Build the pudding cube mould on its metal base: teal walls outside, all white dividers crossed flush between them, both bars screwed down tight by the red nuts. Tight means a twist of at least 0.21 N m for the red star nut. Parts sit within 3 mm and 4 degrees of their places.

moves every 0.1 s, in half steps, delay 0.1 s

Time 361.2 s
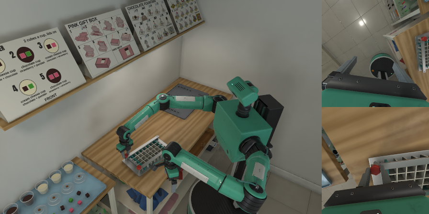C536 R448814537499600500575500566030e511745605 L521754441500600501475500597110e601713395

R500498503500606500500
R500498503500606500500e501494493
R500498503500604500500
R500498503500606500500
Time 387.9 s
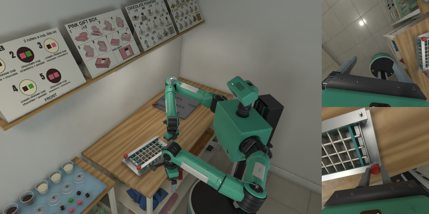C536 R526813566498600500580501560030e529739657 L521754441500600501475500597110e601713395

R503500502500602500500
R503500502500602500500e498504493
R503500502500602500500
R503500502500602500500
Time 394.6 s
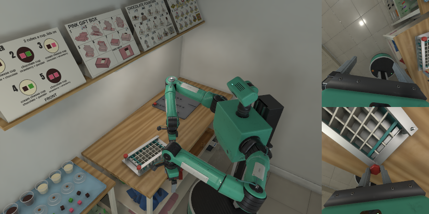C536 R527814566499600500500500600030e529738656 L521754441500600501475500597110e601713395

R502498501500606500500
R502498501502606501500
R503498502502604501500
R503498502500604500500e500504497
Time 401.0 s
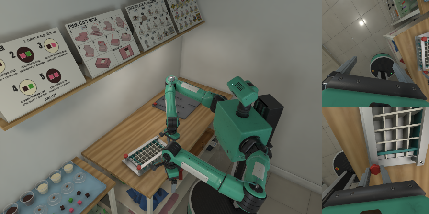C536 R527814566499600500426499567030e528736656 L521754442500600501475500597110e600713395

R502498501500586500500
R502498501500602500500
R502498501500606500500e498500496
R502498501500608500500
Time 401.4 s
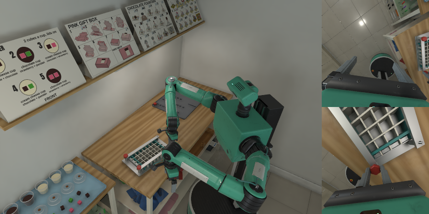C536 R527814566498600500469500595030e529738656 L521754442500600501475500597110e600713395

R502498501500606500500
R502498501500606500500
R502498501500606500500e500506500
R502498501500606500500
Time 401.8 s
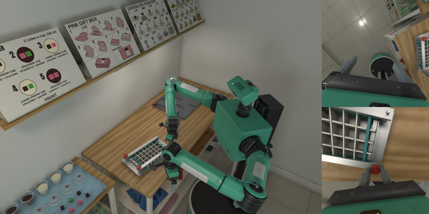C536 R527814566498600500548501588030e529739657 L521754442500600501475500597110e600712395

R502498504502606501500
R502498504502604501500e498504499
R503498502500606500500
R503498502500606500500e498502499
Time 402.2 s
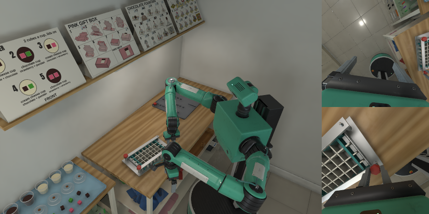C536 R526814565498600500597502526030e529740657 L521754441500600501475500597110e601713395

R503498502500604500500
R503498502500604500500
R505498504501606498500e500506500
R505498504501606498500
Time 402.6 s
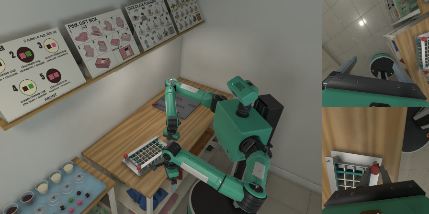C536 R526814565498600500585501448030e529742657 L521754442500600501475500597110e601713395

R505498504501606498500
R506498502500604500500e498500496
R506498502500606500500
R506498502501604498500
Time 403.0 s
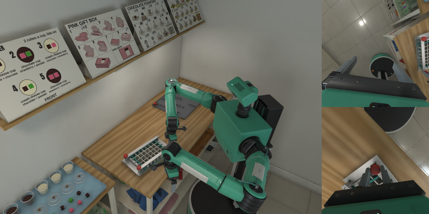C536 R526814566498600500521500402030e529742657 L521754442500600501475500597110e601713395

R506498502501604498500
R504498501500606500500e498508499
R504498501500604500500
R506498499500604500500e497504498
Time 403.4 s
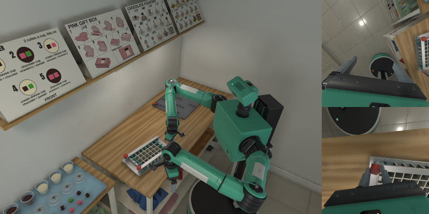C536 R526814566498600500444499417030e529744658 L521754442500600501475500597110e601713395

R506498499500600500500
R506498499500562500500
R506498499498522499500
hold
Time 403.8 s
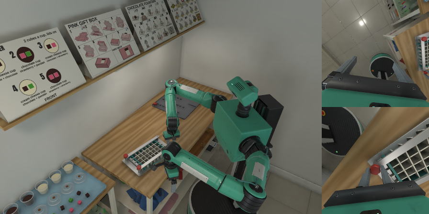C536 R526814566498600500405498469030e529745658 L521754442501600501475500597110e601713395

hold
R504498498500498500510
hold
hold
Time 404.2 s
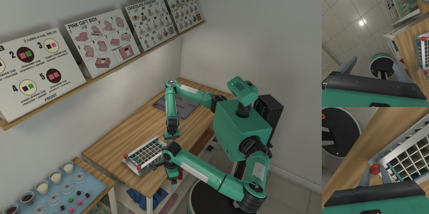C536 R526814566498600500404498471038e529745658 L521754442500600500475500597110e601713395

hold
R502500501500476500500
R502500501500432500500e497494498
R502498501500404500500
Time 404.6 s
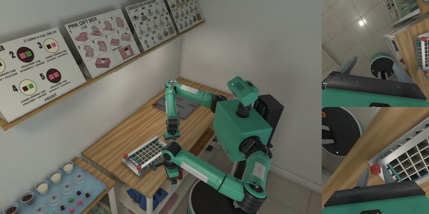C536 R527814566498600500407498464040e529745658 L521754442500600501475500597110e600713395

R502498501500396500500
R502498501500396500500e498492493
R502498501500396500500
R502498501500396500500
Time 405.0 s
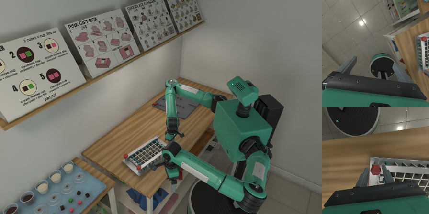C536 R527814566499600500458500409040e529744657 L521754442500600501475500597110e600713395

R503500500500396500500e498494496 Le498502503
R503498500500394500500
R502498501500394500500
R502498501500394500500e498490499
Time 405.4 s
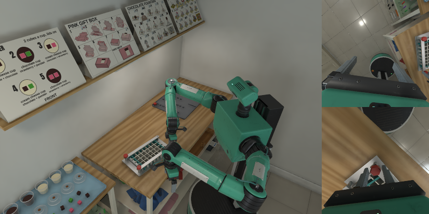C536 R527814566498600500536501407040e529742657 L521754442500600501475500597110e601713395

R502498501500396500500
R500498500500394500500
R500498500500396500500e498494499
R502498501500394500500
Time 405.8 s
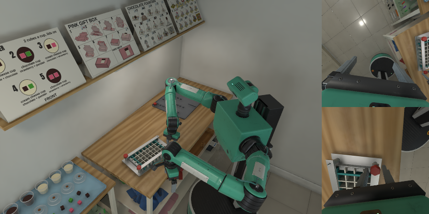C536 R527814566498600501592502461040e529741657 L521754442500600501475500597110e601712395

R503498500500394500500
R503500500500394500500e498494499
R502498501500394500500
R502498501501394498500
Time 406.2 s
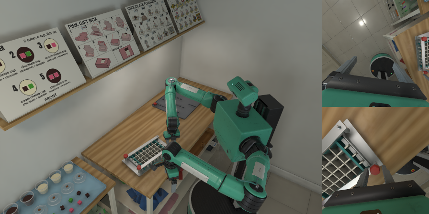C536 R527814566498600500592502540040e529740657 L521754442500600501475500597110e601713395

R502498501501394498500e497492495
R503498500498396499500
R502498501498394499500
R502500501500394500500e498494493
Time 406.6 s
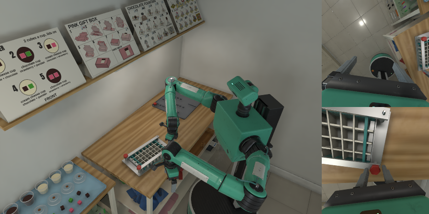C536 R527814566498600500535501594040e529738656 L521754442500600501475500597110e601712395

R500498500500396500500
R501498498500396500500
R502498501500394500500e498494496
R503498502500420500500
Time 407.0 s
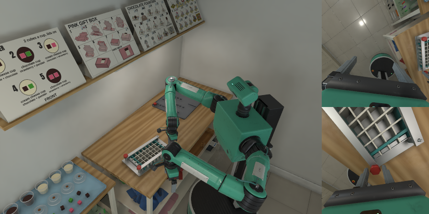C536 R526814566499600500456499590040e529737656 L521754442500600501475500597110e601712395

R502498501500462500500
R502500501500490500500
hold
R503498500
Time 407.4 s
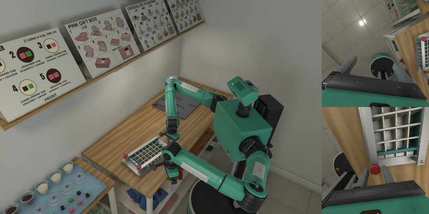C536 R527814566499600500426499568040e529736656 L521754442500600501475500597110e601712395

R503498500500500500460
hold
hold
hold
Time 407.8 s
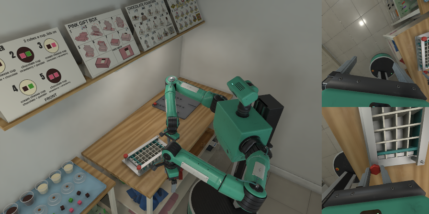C536 R527814566499600500426499568031e528736656 L521754442500600501475500597110e601712395

R502498501500524500500
R502498501500566500500
R502498501500594500500e500502500
R502498501500604500500
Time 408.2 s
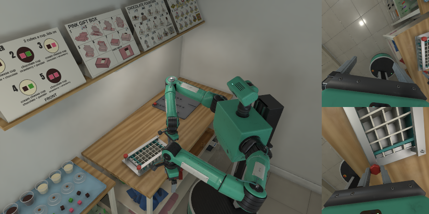C536 R527814566499600500452499588030e529737656 L521754442500600501475500597110e601712395

R502498501502602501500
R502498501502604501500
R502498501502604501500e497500498
R500498503500602500500
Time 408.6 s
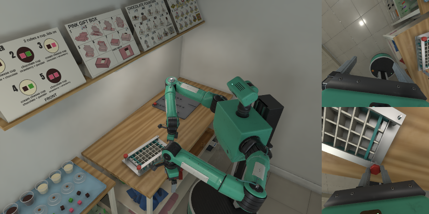C536 R527814566499600500529500596030e529739656 L521754442500600501475500597110e601713395

R500498503500604500500
R500498503502604501500
R502498504502602501500e498502493
R502498504502604501500
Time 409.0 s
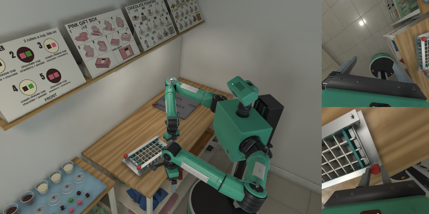C536 R527814565499600500588501547030e529740657 L521754441500600501475500597110e601712395

R502498504502604501500
R502498504502602501500e498504499
R503498502500602500500
R505498504500602500500
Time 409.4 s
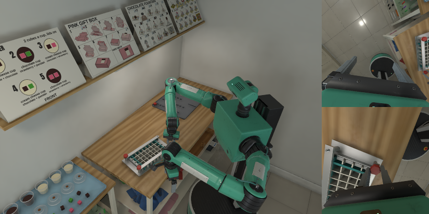C536 R526814565499600500596501471030e529741657 L521754441500600501475500597110e601712395

R505498504502604501500e498504499
R505498504503602500500
R505498504501604498500
R506498502500604500500e500506500
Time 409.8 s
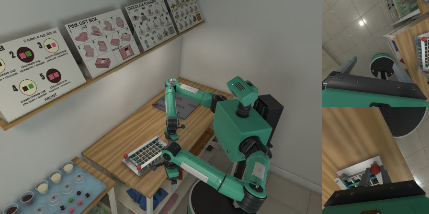C536 R526814566498600500546501411030e529742657 L521754442500600501475500597110e601712395

R506498502500604500500
R504498501501604498500
R502498501501602498500e497506495
R500500503500604500500
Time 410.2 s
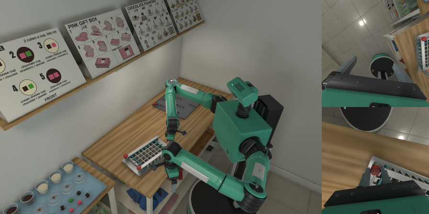C536 R527814566499600500470499405030e529744658 L521754442500600501475500597110e601713395

R500500503502582501500
R503498502503540500500
hold
hold
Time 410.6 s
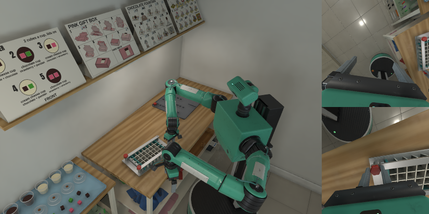C536 R526814566499600500430499428031e529745658 L521754441500600501475500597110e601712395

R503498502500500500500
R503498502500500500510
hold
hold
hold
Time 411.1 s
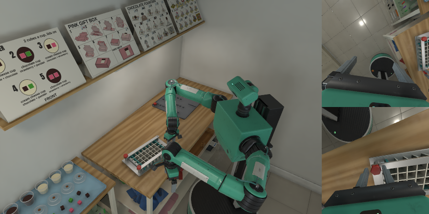C536 R527814566499600500430499428040e529745658 L521754442500600501475500597110e601712395

R501500498500476500500e495494496
R501500498500432500500
R502498501500402500500e498490496
R502498501500394500500
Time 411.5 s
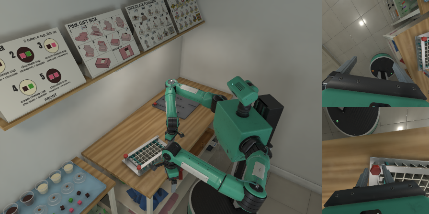C536 R527814566499600501458500409040e529744657 L521754442500600501475500597110e601712395

R502498501500392500500
R502498501498390499500e500494497
R500484503498414499500
R500462510499456502500
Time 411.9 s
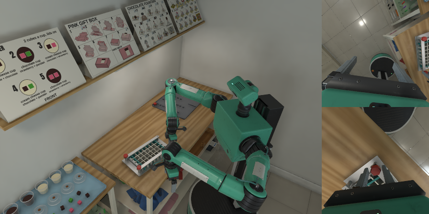C536 R527814566499600500537501407040e529742657 L521754442500600501475500597110e601712395

R496456530499476502500
R490468561500474500500
R484482582498468499500
R484494587498464499500
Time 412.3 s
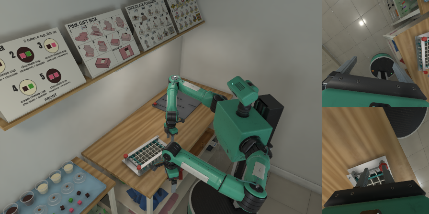C536 R525806575499600500558501418040e535739665 L521754441500600501475500597110e601712395

R484498587500464500494
R483500586500464500500
R483498586500462500500
R483498586500462500500
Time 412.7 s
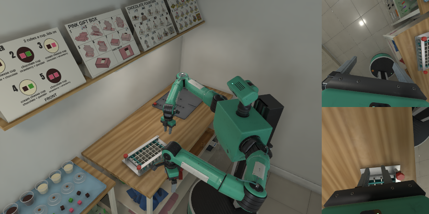C536 R520806595499600499578500437034e551741680 L521754442500600501475500597110e601712395

R484498584500464500500
R483500586500462500500
R484500584500462503500
R484498584500464503500
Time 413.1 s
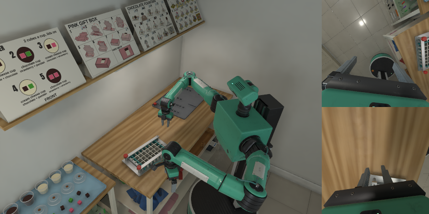C536 R516806614500600499593500462034e567743690 L521754442500600501475500597110e601712395

R484498584500464500500
R483498586500462500500
R484498584502462501500
R484498584502464501500
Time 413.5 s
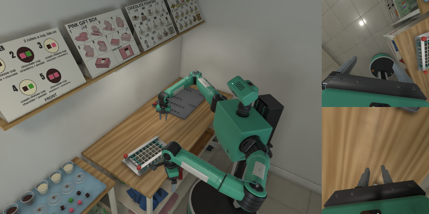C536 R512806633500600499599500490034e580744695 L521754442500600501475500597110e601712395

R483498586500464500500e534510509
R483498586500464500500e529512505
R483498586502464501500e525508504
R484498584502462501500e522502502
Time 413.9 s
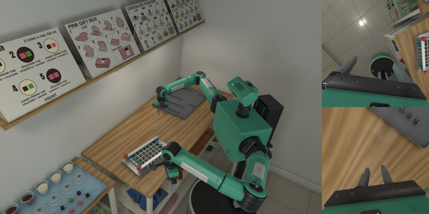C536 R508806652500600499599500517034e588746698 L521754442500600500475500597110e600713395

R483498586502462501500e517502501
R484498584502464501500e508504499
R484498584502464501500
R483498586502462501500
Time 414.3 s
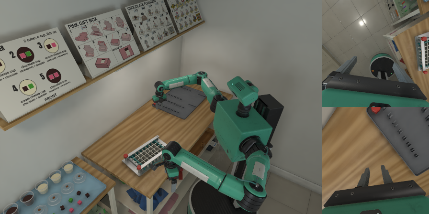C536 R503806671500600500590500544034e592747699 L521754442500600500475500597110e600712395

R484498587502462501500
R484496584502464501500
R484500584502464501500
R482506583502462501500
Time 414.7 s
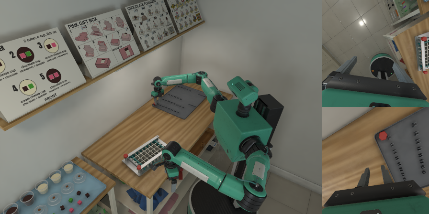C536 R499806691500600500574500567034e593747699 L521754442500600500475500597110e600712395

R484512582503464502500
R485520573503468502500
R490524558502474501500
R492526542502480501500
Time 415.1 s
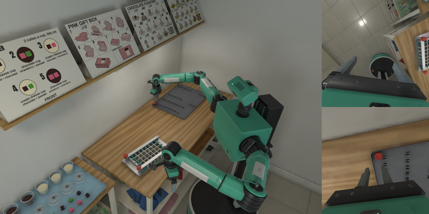C536 R495811708500600500554500584034e589746698 L521754442500600500475500597110e600712395

R497522526502488501500
R498514512502494501500
R500506503
R502502501
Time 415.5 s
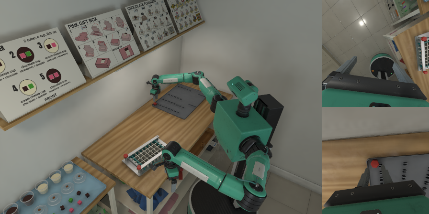C536 R494815713500600501547500588034e586746697 L521754442500600500475500597110e601712395

R503498500500500500500
hold
hold
hold
hold
R501496498
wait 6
R502512497
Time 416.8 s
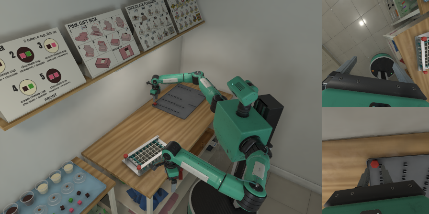C536 R494816713500600501547500588034e586746697 L521754442500600500475500597110e601712395

R501526496
R501532496
R501532498
R503526500
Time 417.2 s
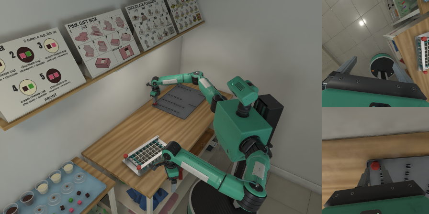C536 R494821712500600501547500588034e584746697 L521754442500600500475500597110e601712395

R501518498
R502508497
hold
hold
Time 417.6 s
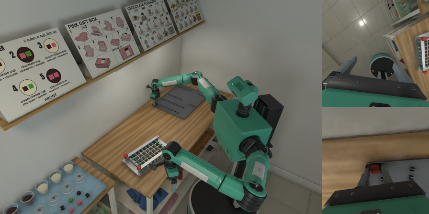C536 R494826712500600501547500588034e583746696 L521754442500600500475500597110e601712395

R503496500500500500466
hold
hold
hold
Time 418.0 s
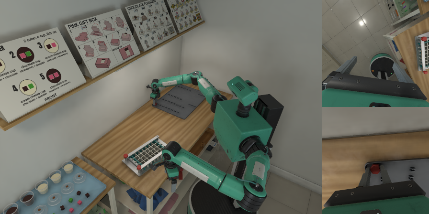C536 R494826712500600501547500588030e583746696 L521754442500600500475500597110e601712395

R501492498
R501470498
R501444496
R502422484500498500500
R503412467500494500500
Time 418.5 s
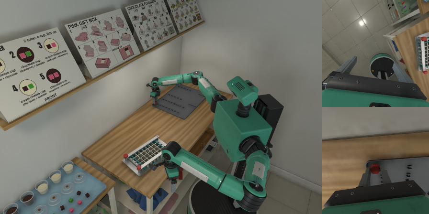C536 R494820712500600501547500588030e585746697 L521754442501600500475500597110e601712395

R506424441500492500500
R506442418500492500500e510504500
R506458403498490499500e504506498
R507472398498490499500e497502498
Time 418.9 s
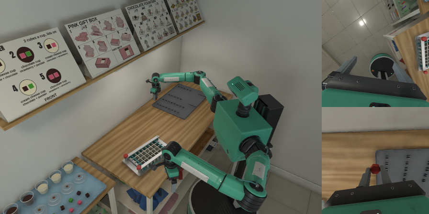C536 R495804700499600501542499591030e589746698 L521754442501600500475500597110e601713395

R507482395498490499500e491498495
R508488394498490499500e485496496
R509494392498490499500e478496495
R509496395498488499500
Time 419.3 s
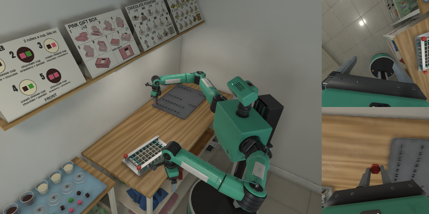C536 R496799678499600501535499594030e588746698 L521754442501600500475500597110e600713395

R508498394498488499500
R508498394499490502500
R508496394499490502500
R509496395498490499500
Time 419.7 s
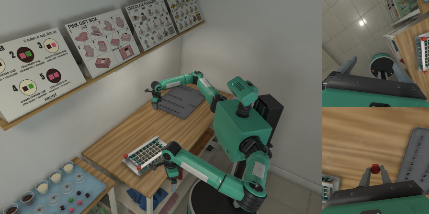C536 R497799655499600501527499596030e582745696 L521754442501600500475500597110e600713395

R509498395498490499500e445486479 Le497502500
R508498394500488500500
R507496395500488500500
R509500395498490499500
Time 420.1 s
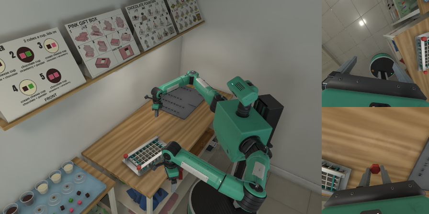C536 R499799632499600501519499598030e571742692 L521754442501600500475500597110e600713395

R508498397497490500500
R509496399499490502500e433484459
R508498404500490500500e432482456
R507498414500490500500
